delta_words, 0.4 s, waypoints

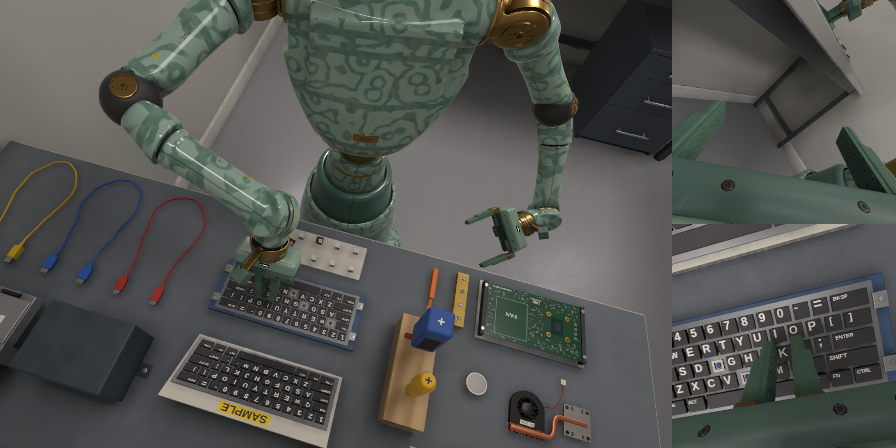R -87 767 270, -9 94 -33, -96 0 27, 15. L 435 911 471, -92 9 -39, -38 -51 77, 110. Base. Camera 1658, 6 87 49, 100 -7 0

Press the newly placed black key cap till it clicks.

R right 1 down 9 away 1 tipaway 0 open 10 L right 0 B500500500
